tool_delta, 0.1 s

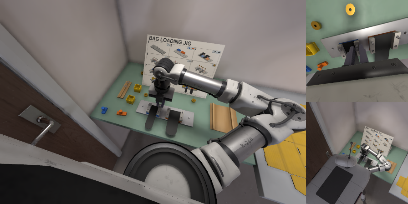R 38 488 343, -1 100 0, 96 0 -29, 15. Base. Camera 1376, 0 81 59, 100 0 0

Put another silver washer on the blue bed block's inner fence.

R500500507500500500485 B500500500
